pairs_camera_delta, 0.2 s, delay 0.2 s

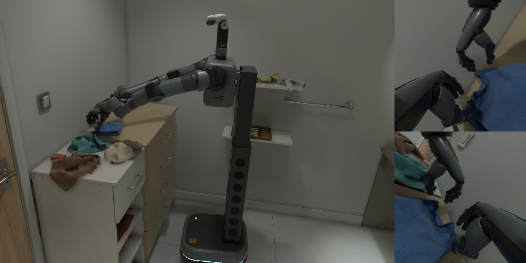R -626 -93 2021, -34 88 32, -78 -6 -63, 37, tips 17 20 124, 26 73 125, 6 73 125, -15 73 121. L -622 -47 1907, -34 86 39, 79 48 -38, 37, tips 17 -20 124, 26 -73 124, 6 -73 125, -15 -73 121. Base. Camera 1735, 5 -92 -38

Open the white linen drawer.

R: position x=+22 y=-49 z=+9 rotation rx=-0.1 ry=-1.3 rz=+2.2 grip=-1 thumb thumb_x=+0 thumb_y=+0 thumb_z=+0 index index_x=+0 index_y=+0 index_z=+0 middle middle_x=+0 middle_y=+1 middle_z=+0 ring ring_x=+0 ring_y=+0 ring_z=+0 | L: position x=+22 y=-32 z=-33 rotation rx=+0.2 ry=-1.2 rz=+1.8 grip=+1 thumb thumb_x=+0 thumb_y=+0 thumb_z=+0 index index_x=+0 index_y=+0 index_z=+0 middle middle_x=+0 middle_y=+1 middle_z=+0 ring ring_x=+0 ring_y=+0 ring_z=+0 | base forward=+0 left=+0 turn_left=+0.0
